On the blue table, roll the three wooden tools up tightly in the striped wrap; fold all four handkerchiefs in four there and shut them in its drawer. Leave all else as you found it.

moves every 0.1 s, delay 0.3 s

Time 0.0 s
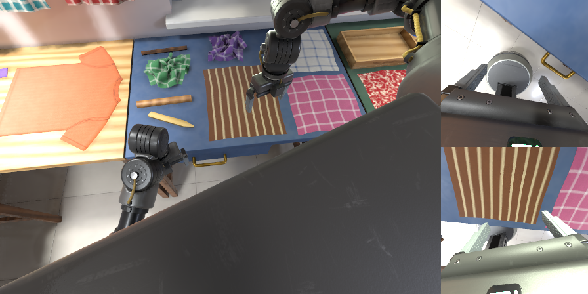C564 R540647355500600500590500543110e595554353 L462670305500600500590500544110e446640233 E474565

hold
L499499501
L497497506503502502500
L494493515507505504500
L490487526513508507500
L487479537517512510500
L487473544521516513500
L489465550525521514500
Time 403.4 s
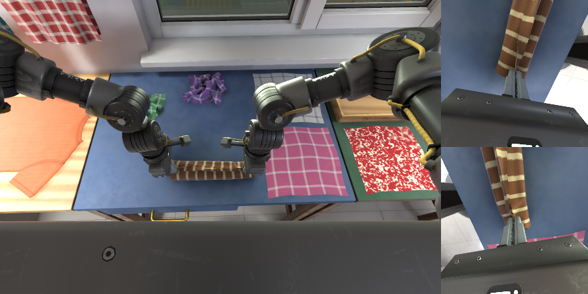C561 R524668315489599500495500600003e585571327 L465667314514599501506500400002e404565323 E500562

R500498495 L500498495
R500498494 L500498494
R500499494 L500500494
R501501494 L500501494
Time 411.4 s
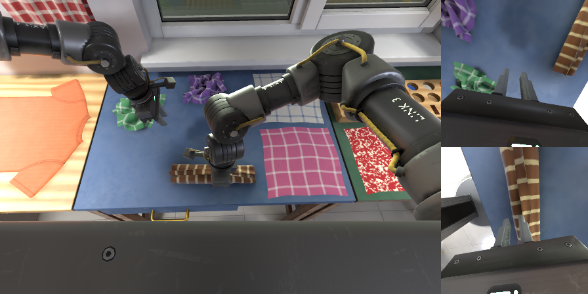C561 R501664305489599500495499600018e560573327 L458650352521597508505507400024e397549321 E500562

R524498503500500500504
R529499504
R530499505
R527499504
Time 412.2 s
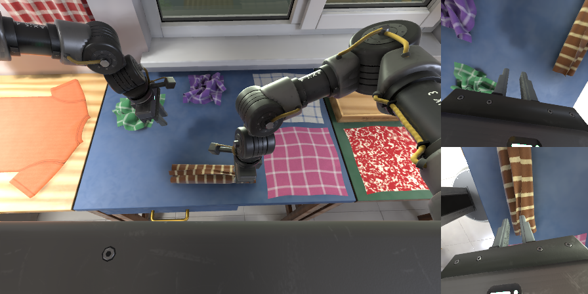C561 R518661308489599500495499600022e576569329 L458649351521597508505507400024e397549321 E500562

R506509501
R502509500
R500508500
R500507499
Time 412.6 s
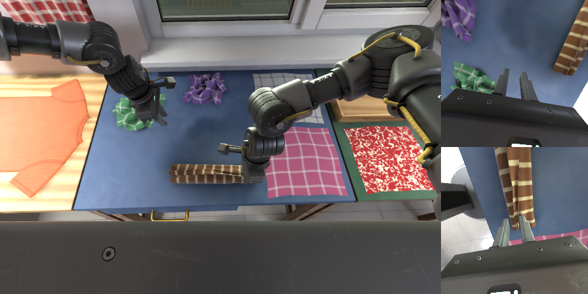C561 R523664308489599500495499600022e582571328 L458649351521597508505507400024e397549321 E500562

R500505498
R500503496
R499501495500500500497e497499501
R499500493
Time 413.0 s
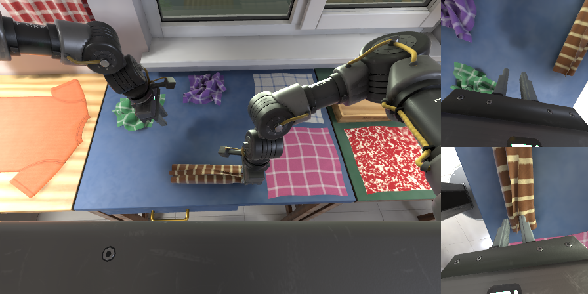C561 R523667308489599500495499600022e583573327 L458649351521597508505507400024e397549321 E500562

R498500493
R499500493 L500500500
R500500495
R500500497
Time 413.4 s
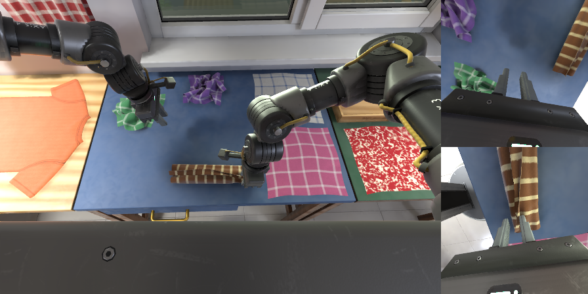C561 R523668306489599500495499600019e582574327 L458649352521597508505507400024e397549321 E500562

hold
hold
hold
R497500500
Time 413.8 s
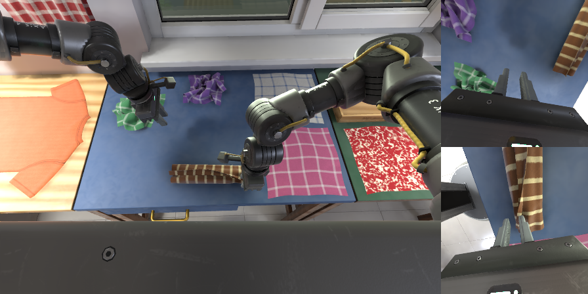C561 R522668304489599500495500600019e581574327 L458649352521597508505507400024e397549321 E500562

R494499501
R491499501
R489498501
R488498501
R488498501
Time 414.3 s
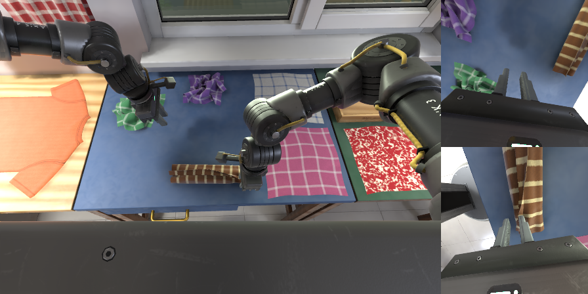C561 R521668304489599500495500600019e580574327 L458649352521597508505507400024e397549321 E500562

R488499501
R487499501
R487499501
R487499501
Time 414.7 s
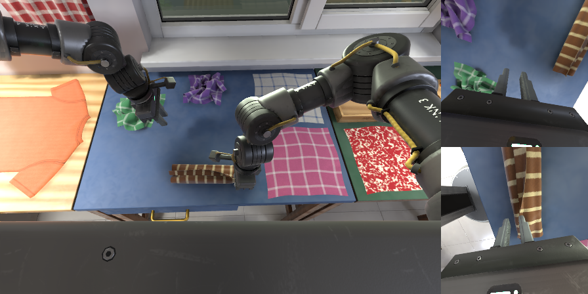C561 R516667305489599500495500600019e576574327 L458650352521597508505507400024e397549321 E500562

R487499501
R486499501
R485499501
R485499502
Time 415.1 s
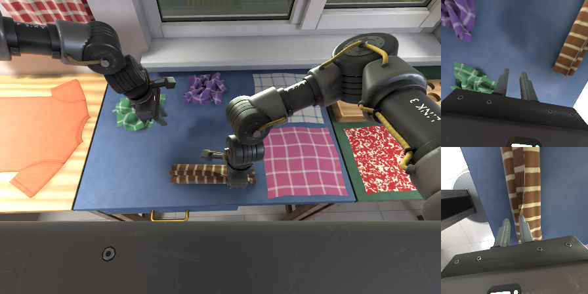C561 R511667305489599500495500600019e571574328 L458649352521597508505507400024e397549321 E500562

R485499501
R485500501e486498500
R484500500e484497500
R484500501
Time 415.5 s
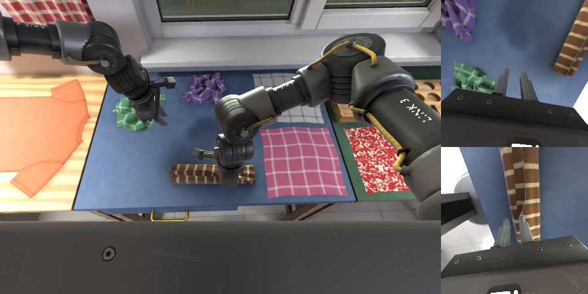C561 R505666306489599500495500600019e565574327 L458649352521597508505507400024e397549321 E500562

R482499500
R482499500
R482500500
R483500500
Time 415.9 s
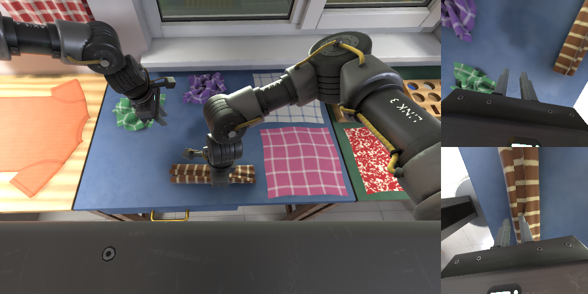C561 R499666306489599500495500600019e559574327 L458649352521597508505507400024e397549321 E500562

R486500500
R489500500
R494500500
hold
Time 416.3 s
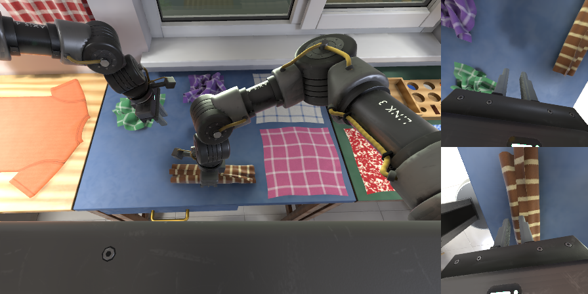C561 R492666306489599500495500600019e552574326 L458649352521597508505507400024e397549321 E500562

hold
hold
R503494500 L503501493498500500500
R506489499500499500500 L506503486497500500500
R509486499 L509504480496500500500
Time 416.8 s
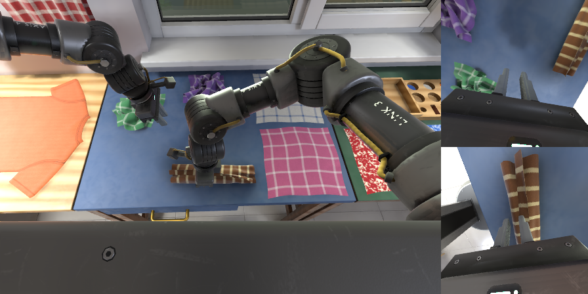C561 R490666306489599500495500600019e550574326 L458649352521597508505507400024e397549321 E500562

R512488499 L509505478496499500500
R515492501499500501500 L510505476496500500500
R518495502498500501500 L511506475496500500500e506504503
R523497505496500502500 L512506474495500500500e507503503
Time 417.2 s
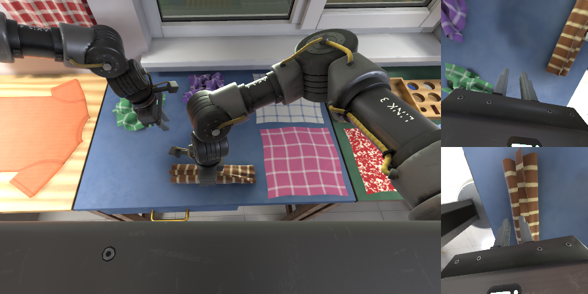C561 R492662306489599500494499600019e551572327 L460650346521598504505503400024e398550322 E500562

R526498506495500502500 L512506474495500500500e507504503
R527498507495500503500 L511505476496500500500
R525499506495500503503 L510506477496500500500
R520499506496500503500 L510505478496499499500
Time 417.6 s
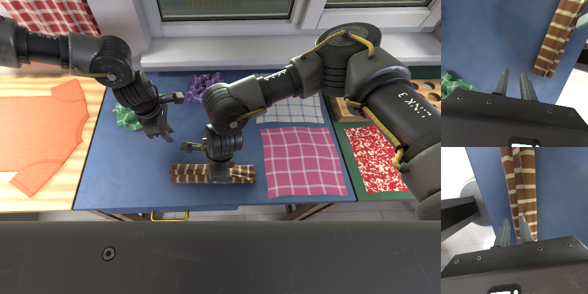C561 R500660307487599496494503600019e560570328 L464653336521598499506497400024e400552322 E500562

R514499504496500502500 L510505479496500499500
R508500502497500501500 L510506478497500500500
R504500501497500500500 L511506478497500500500
R502501500e501496501 L510506480497500500500
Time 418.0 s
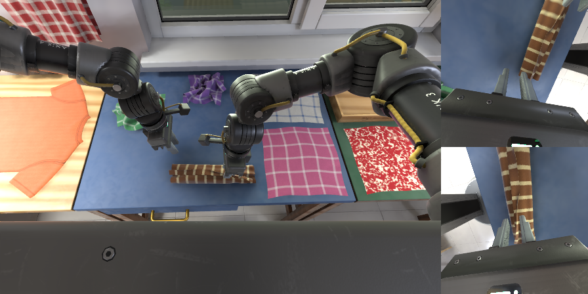C561 R509660310483598490494509599022e575570328 L468655327522597494507492401024e401554323 E500562

R501501500498500500500e500496501 L509506482497500500497
R501502499 L507506486
R501503500 L505507489498500500500
R500505500 L503508494
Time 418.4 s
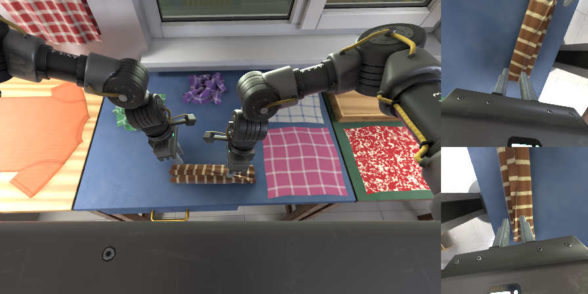C561 R511660310483598487494512599022e578570328 L472657319521597490506488401024e404558324 E500562

R500506500 L502511496
R500509500 L501512498
R500510501500500500497 L501512499
R500510501 L501510499e502505500
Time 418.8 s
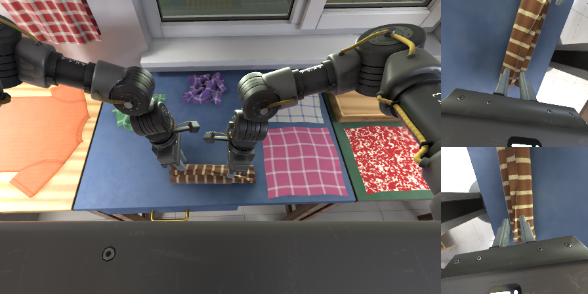C561 R511661310483597486494513599022e578570328 L474660315521597488506486401021e406561325 E500562

R500508500 L501508498e502504500
R500505498 L501504495e502503500
R500502495 L501502492e498504499
R500500493 L501501489e499501500
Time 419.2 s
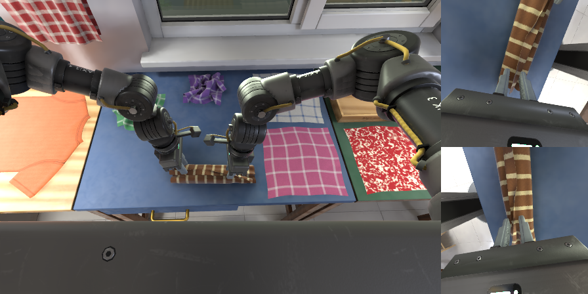C561 R511665310483597486494513599019e578573327 L475665314521597487506486401021e408565324 E500562

R501500492 L500500488
R501500492 L500500488
R501501493 L501500489
R500501494 L501501489
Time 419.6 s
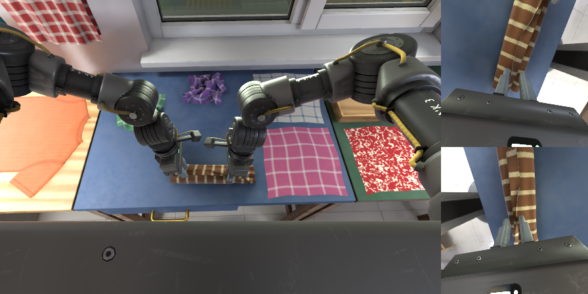C561 R511666308483598486494513599019e578574327 L475666311522597487506486401021e408566324 E500562

R500500494 L500501490
R500500494 L500501492
R500500495 L500500494
hold
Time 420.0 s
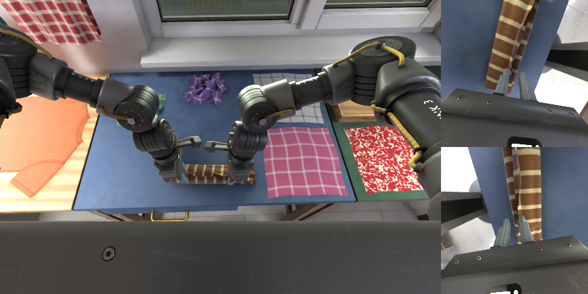C561 R511666306483598486494513599019e578575327 L475666307521597488506486401021e408567324 E500562

hold
hold
R503500500 L504500500500500499500
R506500500499500501500 L508500500
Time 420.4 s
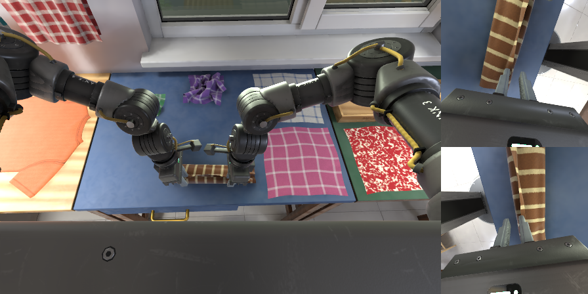C561 R511666304483598486494513599019e578576327 L475666305521597488506486401021e408568324 E500562

R509501499 L511500500500500498500
R511501499500501502500 L512499500
R511501499500501502500 L513499500501500498500
R511501499500500502500 L514499500501499498500
R510501499500500502500 L514500499500499498500
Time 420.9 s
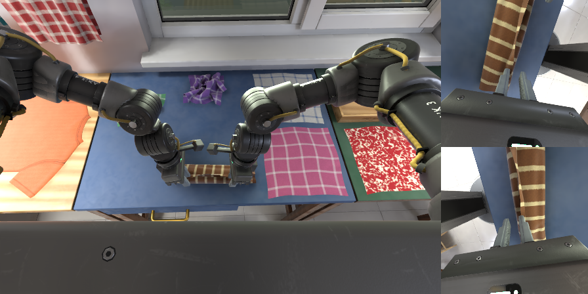C561 R513667304482597485494514599019e581576326 L478666305523597488506486401021e410568324 E500562

R510501498500500502500 L515500499500500498500
R511501498500500502500 L516500499500500498500
R511501497500500502500 L516499500500500498500
R510501497 L513499499500500498500
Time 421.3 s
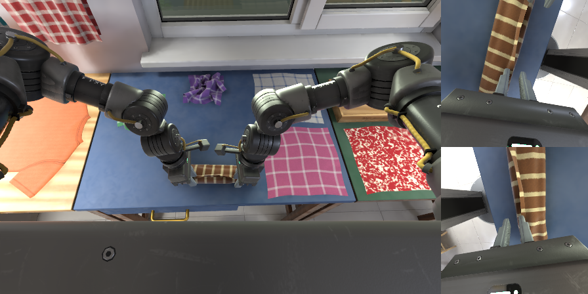C561 R517667304479597485494514599019e587577325 L483666305525596488507486401021e412570325 E500562

R507501497500500501500 L510500499
R505502497 L506501497
R503502496 L503501497e504498502
R502502496 L501501496
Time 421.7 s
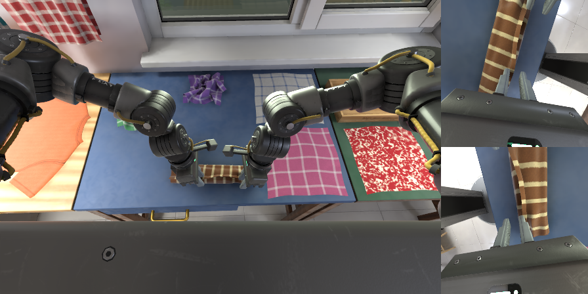C561 R521667303477596486494513599019e593577323 L489666305528595488506486401021e416571326 E500562

R502501496 L501501496
R501501497
hold
hold
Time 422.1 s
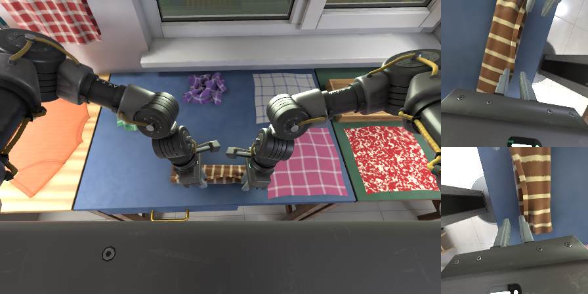C561 R523668301476596486494513599019e595578322 L491666304528595488506486401021e418571326 E500562

hold
R504495500 L501500500
R508490500501500500500 L503499501
R512486501502500501500 L504499502
R514485501503500501500 L505499502
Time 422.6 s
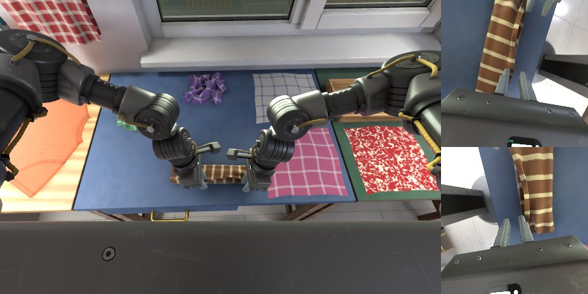C561 R523668301476596486494513599019e595579322 L491667303528595488506486401021e418572326 E500562

R518484506503500500500 L506500502
R522483511503500500503 L509500503
R527482519502500500500e528476494 L511500503
R529482525502500500500 L513500502
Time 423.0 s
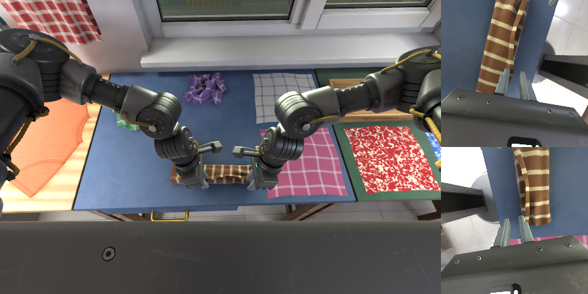C561 R527664301476596488494511599019e600575322 L492666303528595488506486401021e420571326 E500562

R524484529502500500500 L514500502
R517487528503500500500 L514500502
R508490527503500500500 L514499501
R501492527503500499500 L513500500
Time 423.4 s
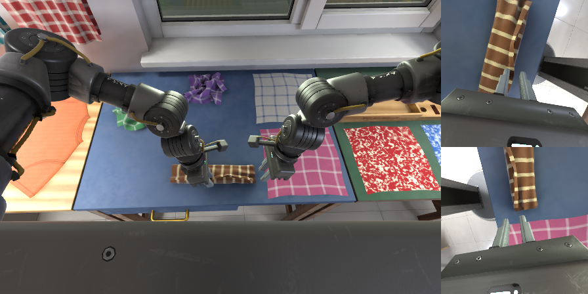C561 R537657308476597491494507600022e610566320 L496666305528595488506486401021e424572327 E500562

R497494527502500499500 L513500500
R495495529503500499500 L513500500
R495495530503501499500 L513500501
R494495531504500499503e489490507 L513501500
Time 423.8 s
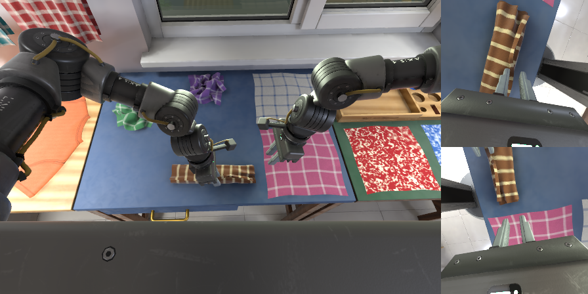C561 R541652319476597495494504600022e614561318 L502666305528595488506486401021e429572328 E500562

R494496530503500500500 L511501500
R494496529503500500500 L509501499
R493496528503500499500 L507501498
R494497527504500499500 L505501496
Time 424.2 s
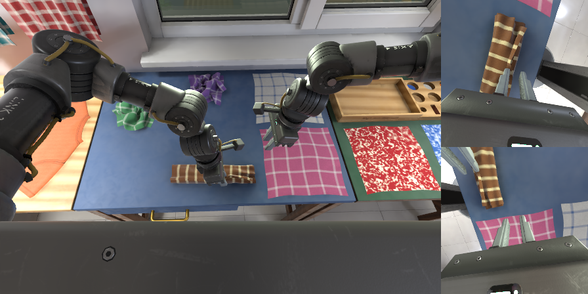C561 R539650330477597499494500600022e610559321 L507666305528595488506486401021e434573328 E500562

R494498524 L505502494
R495498521502500500500 L504503493
R496498517502500500500 L504503492
R497498513 L502503493
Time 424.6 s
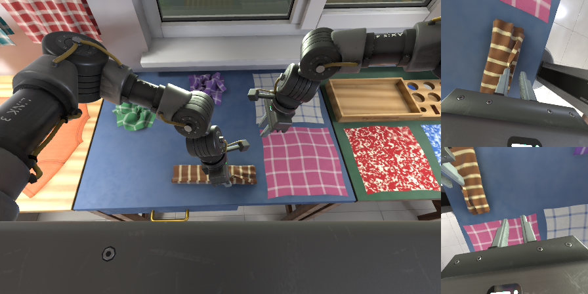C561 R537649342478597503493496600025e606557323 L510667305528595488506486401021e437574328 E500562

R499499508
R499499503501500499500 L501504497
R500500500 Le501500500
L500503498
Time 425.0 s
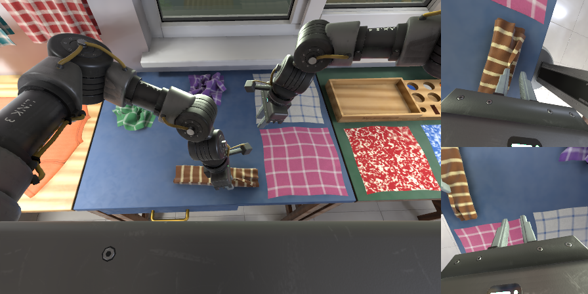C561 R535648349478597505494493600025e603557324 L511667302528595489506487401022e439575328 E500562

hold
hold
hold
hold
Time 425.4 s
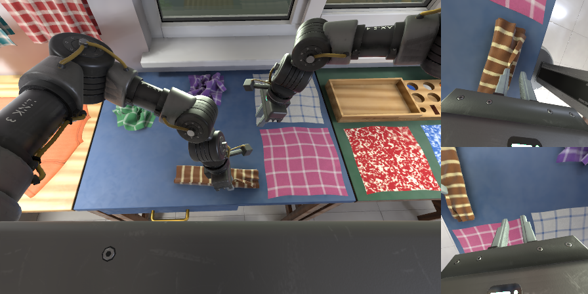C561 R535648350479598506494493600025e602556325 L512667302528595489506487401022e439574328 E500562

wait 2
L500499499
L499494499
L499489499
L499486500
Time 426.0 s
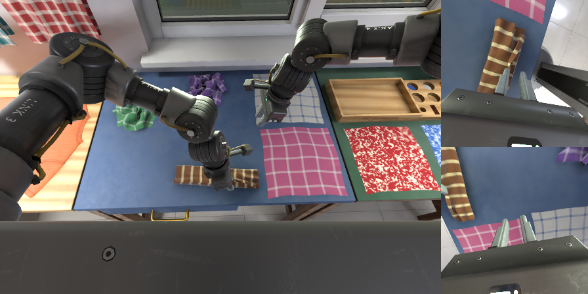C561 R535648350479598506494493600025e602556325 L512667302528595489506487401022e439574328 E500562

L495486502
L490487506501500500500
L483486511502500501500
L478486515502500501500
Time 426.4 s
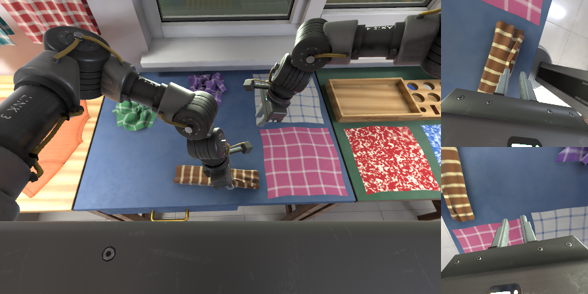C561 R535648350479598506494493600025e602556325 L511663302528595488506486401021e439572328 E500562

L473487519502500502500
L470488522503500502500e472480501
L469490523503500502500e475482499
L470491523503500502500e472484498
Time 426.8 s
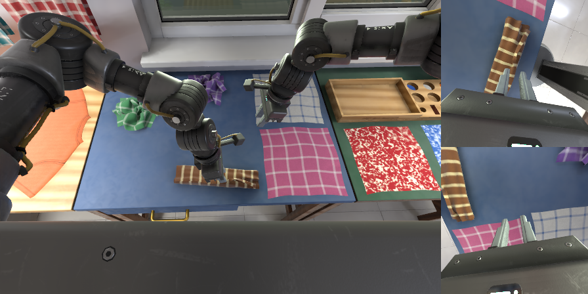C561 R535648350479598506494493600025e602556325 L504657306527596491506489401021e433566329 E500562

L471492525503500502500e473485497
L471493525503500501503e474488495
L470495529504500501500e472489494
L468495531504500501500e473489493
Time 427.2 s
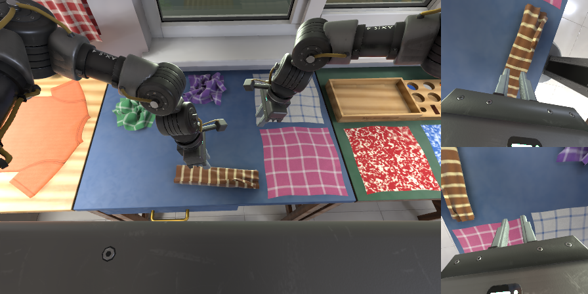C561 R535648350479598506494493600025e602556325 L492653315525597495506493400021e422559329 E500562

L468495534504500502500e474489493
L468495535504500502500e478490493
L469495534504500501500e480490493
L471496533504500501500
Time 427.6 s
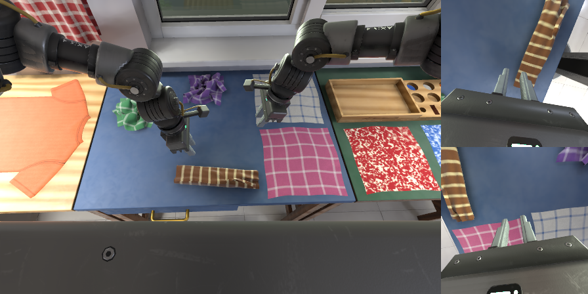C561 R535648350479598506494493600025e602556325 L480651327523597499506498400024e411555327 E500562

L473496530504500501500
L476497527504500501500
L480497522503500501500
L485498517
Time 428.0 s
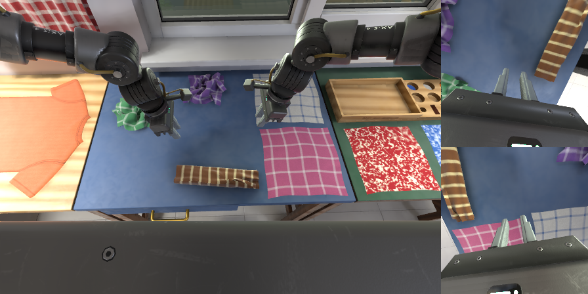C561 R535648350479598506494493600025e602556325 L468649341522598504506503400024e402551324 E500562

L491498510
hold
hold
L501500500
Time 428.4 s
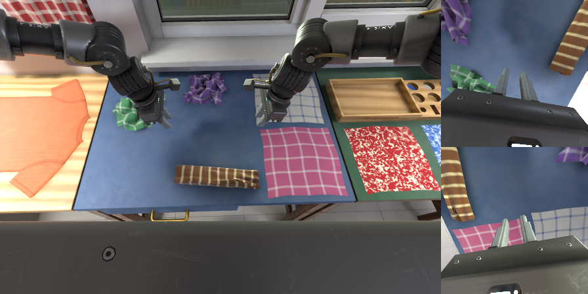C561 R535648350479598506494493600025e602556325 L461648349521598508506506400024e398549322 E500562

hold
R500502500 L500503500
R500509500e500507500 L500509500e500508500
R500518500e500516500 L500518500e500516500
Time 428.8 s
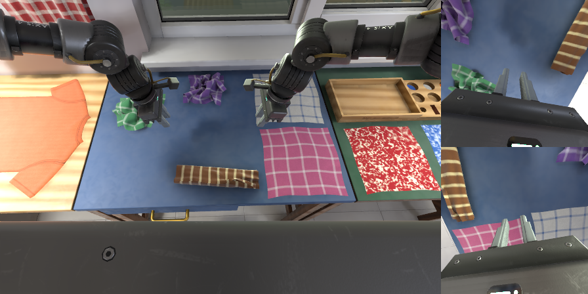C561 R535648350479598506494493600025e602556325 L460648349521598508506507400024e398549322 E500562

R500525500e500524500 L500525500e500524500
R500527501e500527500 L500528500e500527500
R500528500e500527500 L500528500e500527500
R500524499e501525500 L500524499e500524500
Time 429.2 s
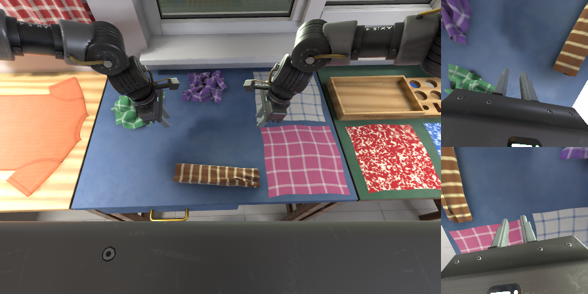C561 R535649350479598506494493600025e602555325 L460649349521598508506507400024e398548322 E500562

R499516499e501518500 L500516499501500500500e499518500
R500507500
L500501500
hold
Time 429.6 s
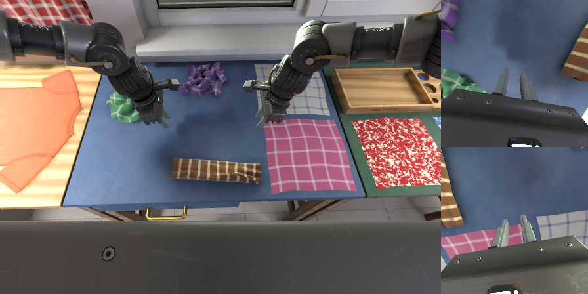C561 R535649350479598506494493600025e602555325 L460649349521598508506507400024e398548322 E500562

hold
hold
R498500502500500500496 L500501502500500500497
R492500509 L501500509500500501500
